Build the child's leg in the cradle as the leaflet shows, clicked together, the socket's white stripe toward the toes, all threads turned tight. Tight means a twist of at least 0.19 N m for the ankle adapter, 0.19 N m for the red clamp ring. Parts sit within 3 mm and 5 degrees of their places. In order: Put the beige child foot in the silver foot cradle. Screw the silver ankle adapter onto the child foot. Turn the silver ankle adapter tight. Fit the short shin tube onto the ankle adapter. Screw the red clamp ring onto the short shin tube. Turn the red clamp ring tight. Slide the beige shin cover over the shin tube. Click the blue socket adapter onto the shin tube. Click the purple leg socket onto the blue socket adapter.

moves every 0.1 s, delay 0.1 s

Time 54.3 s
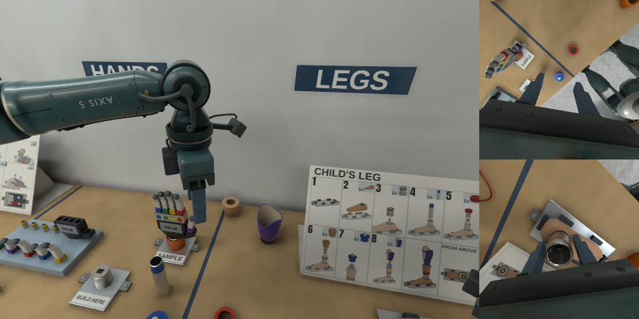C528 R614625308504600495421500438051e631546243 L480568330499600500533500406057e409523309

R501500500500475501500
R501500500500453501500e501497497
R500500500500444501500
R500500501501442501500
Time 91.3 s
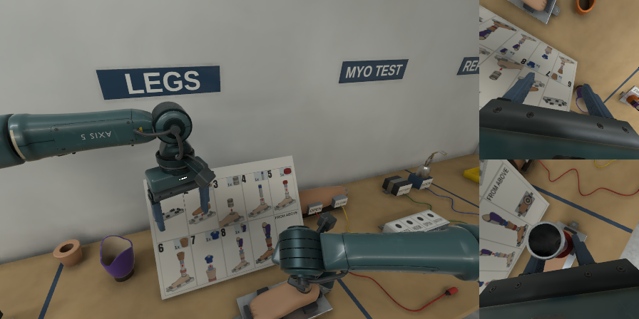C528 R536615334533584544580500441047e590555292 L469586343500600500418500443088e403530308

R501501499500556499500e458480515
R500501498500556499500e460479511
R500501498500553499500e465480508
R500500499500534500500e479486504
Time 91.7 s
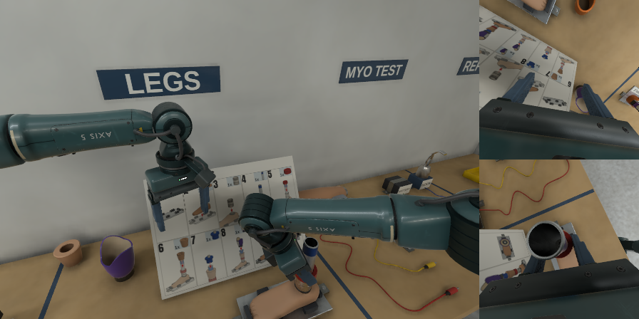C528 R537615334555583503506500400047e570548299 L469586343500600500418500443088e403531308

R500500500500512500500
hold
R500500500
hold
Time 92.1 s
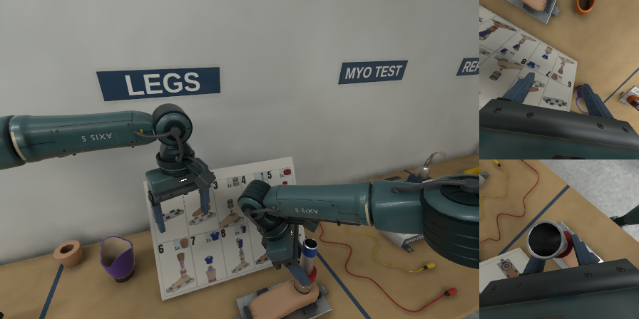C528 R536616333554583487476500403047e565545300 L469587343500600500418500443088e403531308

R500500500500500500514
hold
hold
hold
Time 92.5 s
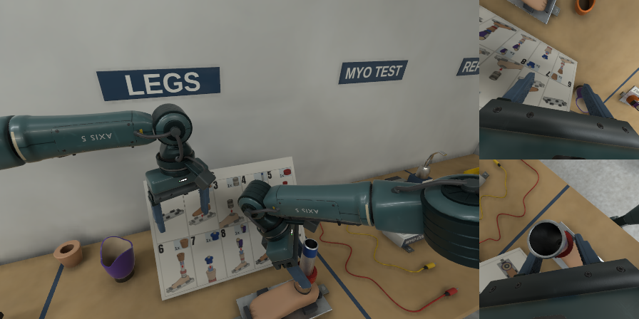C528 R536616333554583487476500403060e565545300 L469587343500600500418500443088e403531308

R500500500500497500500
R501500501500478501500
R501500502500456501500
R500500501500446500500
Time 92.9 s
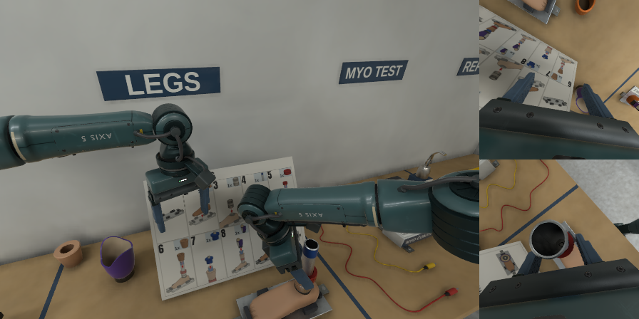C528 R537616334555584500500500400061e566544299 L469587343500600500418500443088e403531308

R499500501500445500500
R499500501500445501500
R499500501500444501500e536480485
R499500500500444501500
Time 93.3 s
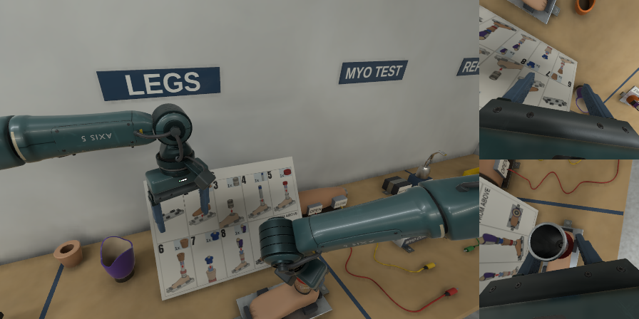C528 R536616334536583542575500434061e579536296 L469587343500600500418500443088e403531308

R498500500499445501500e544485476
R498500500499445500500
R498500499500445500500e536487473
R498501499500450501500e521481479
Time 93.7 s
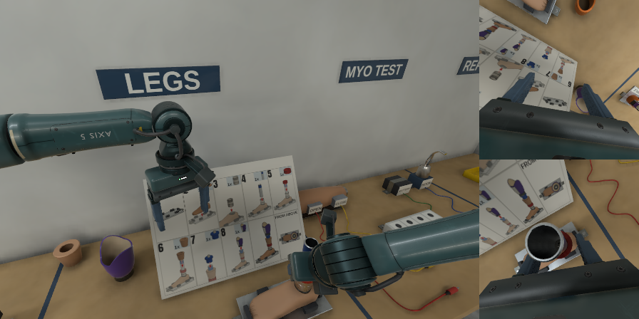C528 R536615334493584554599499514061e597528286 L469586343500600500418500443088e402530308

R498501499499457501500
R498500499499464501500
R499499501500475501500e483476501
R499498501501484500500e495493500
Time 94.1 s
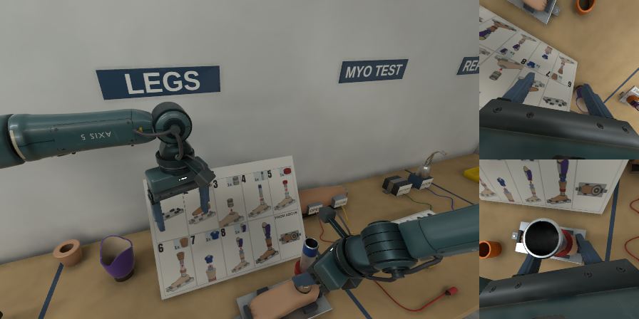C528 R536615334463584540573500568061e599517280 L469586343500600500418500443088e403530308

R499500500501487500500e507506498
R499500500500487500500
R499500499500487500500
R499500499500485500500e528537490
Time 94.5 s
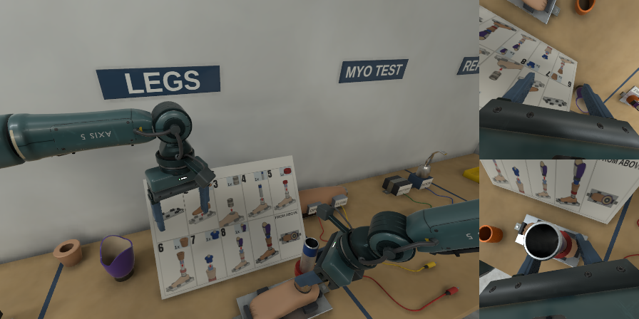C528 R535615334456584532558500581061e602519279 L469586343500600500418500443088e403530308

R499500499500478500500e526548490
R500501499500471500500e519551492
R501500500500467501500e508547498
R500500500500460501500e494546507
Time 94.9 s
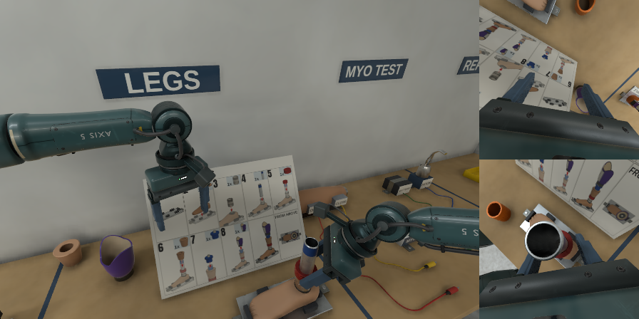C528 R535615334447584514526500597061e612538276 L469586343500600500418500443088e402530308

R500500499500452500500
R500500499500446501500
R499499498501444501500
R500500498501455501500
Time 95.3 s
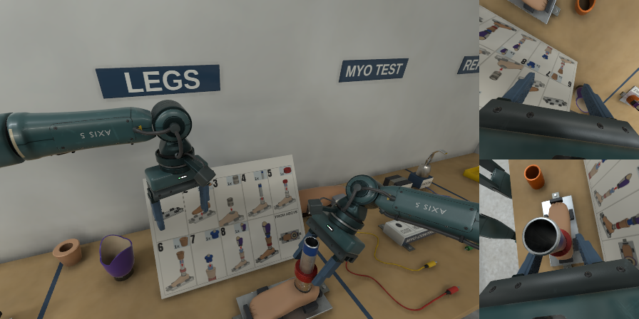C528 R535614333451583474453500588061e603552283 L469585343500600500418500443088e403530308

R501499499500470500460
R501499500500483500460
R501500500500494500460
R500501500500499499460
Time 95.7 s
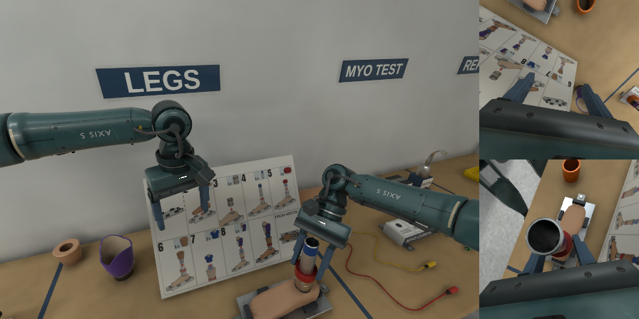C528 R535614333465583457422500563048e590554292 L469585343500600500418500443088e403530308

R500501500500500499490
R500501500500500500490
R500501500500500500490
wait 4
R500501501500525499500
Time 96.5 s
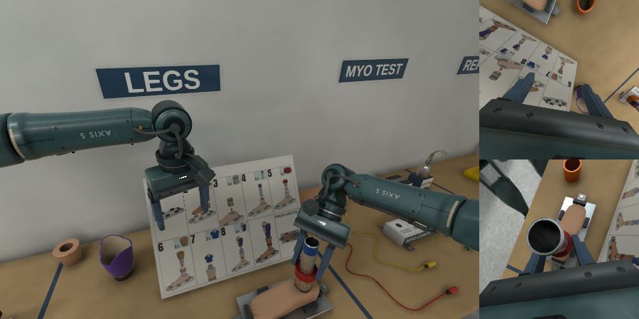C528 R535614333465583457422500563047e590554292 L469585343500600500418500443088e403530308

R500501501500549499500
R501502500500557499500
R501502501500556499500e541488467
R500501501499548499500e529480474
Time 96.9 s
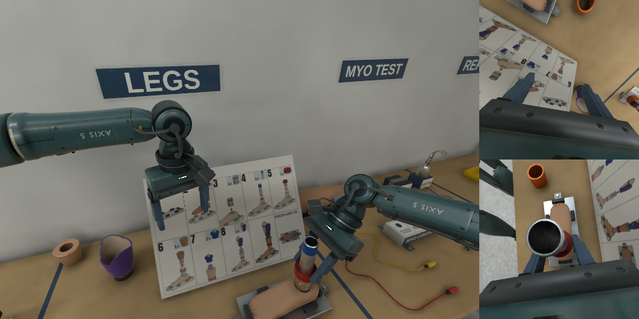C528 R535614334448584484469499595047e605553282 L469585343500600500418500443088e402530308

R500501501499541499500
R501501501499537500500
R501502500500533500500e503478496
R501502501499530499500
